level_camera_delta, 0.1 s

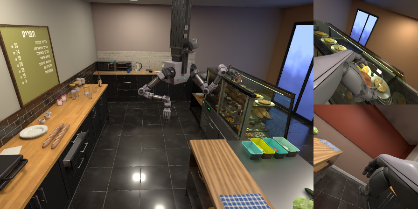R 137 855 1585, -4 82 -57, -5 -57 -82, 35, tips 15 22 124, 23 71 125, 5 71 125, -13 71 122, -33 72 109. L 942 461 1927, 70 50 -51, -59 0 -81, 78, tips 15 0 124, 25 -92 126, 5 -93 125, -15 -91 122, -36 -86 109. Base. Camera 1287, 1 39 92, 100 -2 0

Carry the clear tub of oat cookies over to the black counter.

R500499498500500500500t500501501i500500500m500499500r500500500l500500500 L499500499500500500486t501487501i500506501m500503500r500502500l500500500 B536484459
